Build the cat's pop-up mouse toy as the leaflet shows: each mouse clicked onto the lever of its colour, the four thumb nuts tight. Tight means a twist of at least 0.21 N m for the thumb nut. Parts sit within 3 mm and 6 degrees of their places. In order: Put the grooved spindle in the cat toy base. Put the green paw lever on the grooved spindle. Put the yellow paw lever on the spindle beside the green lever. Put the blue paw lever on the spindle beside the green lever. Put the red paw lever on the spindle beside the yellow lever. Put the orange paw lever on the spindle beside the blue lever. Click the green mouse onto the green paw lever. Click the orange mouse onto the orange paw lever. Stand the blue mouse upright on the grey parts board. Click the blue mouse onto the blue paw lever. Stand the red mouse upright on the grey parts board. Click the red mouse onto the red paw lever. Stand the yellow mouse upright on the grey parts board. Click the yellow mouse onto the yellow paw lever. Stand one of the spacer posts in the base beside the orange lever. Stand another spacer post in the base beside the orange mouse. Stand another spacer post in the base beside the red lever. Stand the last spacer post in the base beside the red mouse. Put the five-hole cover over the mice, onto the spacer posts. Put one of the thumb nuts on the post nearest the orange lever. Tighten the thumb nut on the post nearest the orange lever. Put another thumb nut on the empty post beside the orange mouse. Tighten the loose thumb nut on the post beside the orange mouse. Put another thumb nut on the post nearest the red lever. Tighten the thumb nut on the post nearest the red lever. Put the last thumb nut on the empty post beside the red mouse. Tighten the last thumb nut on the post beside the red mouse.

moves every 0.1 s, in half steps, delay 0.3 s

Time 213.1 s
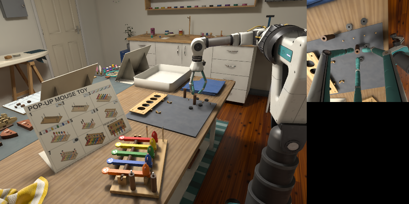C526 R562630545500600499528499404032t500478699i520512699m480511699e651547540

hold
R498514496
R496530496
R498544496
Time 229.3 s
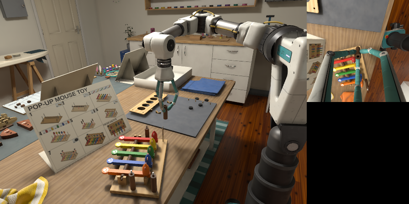C526 R508610452500600500560499420014t500488699i512507698m488507699e561523524

hold
hold
Ri484494494
hold
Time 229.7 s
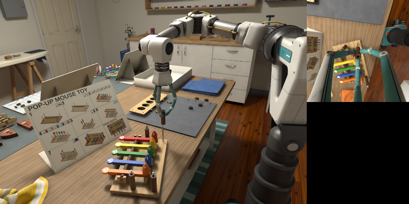C526 R506612445500600499560499420014t500488699i512507698m488507699e555523519

hold
R502500498
hold
hold
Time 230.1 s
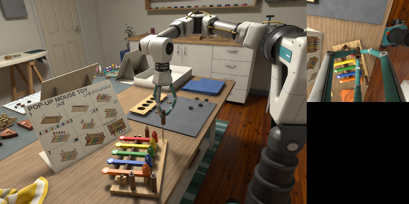C526 R506612445499600499560499420014t500488699i511508698m487507699e555523519

Ri485492494m519491492
hold
hold
R500500500
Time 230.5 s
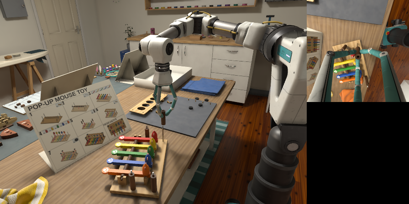C526 R506612445499600499560499420014t500488699i511508698m487507699e555523519

R496504502498500500500
R494508504496502500500
R496510502
R498510500496500500500
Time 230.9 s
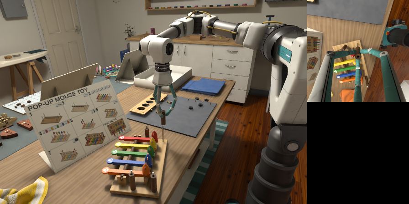C526 R506612445499600499560499420014t500488699i511507698m488507699e555523519

R500510498498500500500
R502510498
R502510498
R502510498
